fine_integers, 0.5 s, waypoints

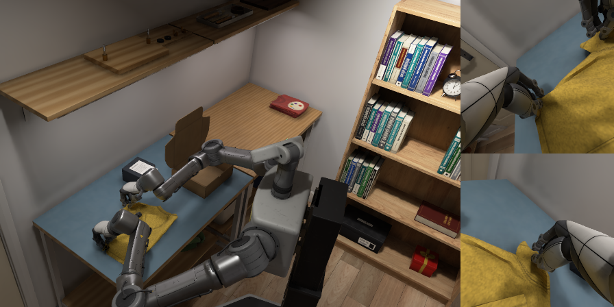R 697 -91 820, 2 0 -100, 99 -16 2, 0, tips 19 50 132, 27 61 136, 6 59 135, -12 54 132. L 680 121 810, 2 0 -100, -99 17 -2, 0, tips 19 -52 130, 31 -60 135, 6 -59 134, -11 -55 132. Base. Camera -13 1072 2161, 19 -78 -60, -95 -31 10
69713,-9055,81951,23818,20259,273,0,1864,4979,13159,2703,6147,13617,606,5912,13518,-1153,5357,13179,68047,12141,81023,-20133,23862,-209,0,1909,-5186,13043,3086,-6042,13549,582,-5895,13423,-1093,-5530,13151,0,0,0

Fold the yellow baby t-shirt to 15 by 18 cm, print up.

68132,-9048,83951,23596,19918,738,73,2164,7749,11607,2082,3827,12539,602,4861,12963,-1154,5437,13178,67795,12268,81623,-19933,23640,-800,0,2208,-7784,11648,2083,-3845,12551,583,-4895,13025,-1094,-5523,13152,4,-39,-1
